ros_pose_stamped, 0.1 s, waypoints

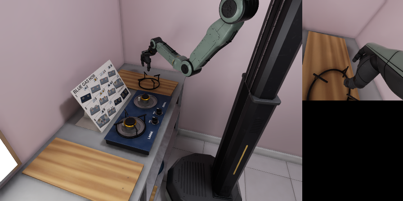R 548 -473 139, 0 2 -100, 61 -79 -1, 46, tips 19 12 149, 20 100 150, 8 52 89, -13 48 80. Base. Camera 293 899 865, 12 -79 -61, -99 -16 1
pose: {position: {x: 0.5477, y: -0.4729, z: 0.1386}, orientation: {x: -0.947, y: -0.321, z: -0.004, w: 0.008}}
gripper: {position: 0.0456}
thumb: {thumb_x: 0.0192, thumb_y: 0.0116, thumb_z: 0.1486}
index: {index_x: 0.0196, index_y: 0.1004, index_z: 0.1497}
middle: {middle_x: 0.0080, middle_y: 0.0523, middle_z: 0.0892}
ring: {ring_x: -0.0133, ring_y: 0.0481, ring_z: 0.0797}
base: {forward: 0.0000, left: 0.0000, turn_left: 0.000}

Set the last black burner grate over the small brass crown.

pose: {position: {x: 0.5499, y: -0.4867, z: 0.1266}, orientation: {x: -0.951, y: -0.309, z: -0.003, w: 0.002}}
gripper: {position: 0.0470}
thumb: {thumb_x: 0.0192, thumb_y: 0.0117, thumb_z: 0.1486}
index: {index_x: 0.0196, index_y: 0.1008, index_z: 0.1497}
middle: {middle_x: 0.0080, middle_y: 0.0525, middle_z: 0.0885}
ring: {ring_x: -0.0133, ring_y: 0.0481, ring_z: 0.0798}
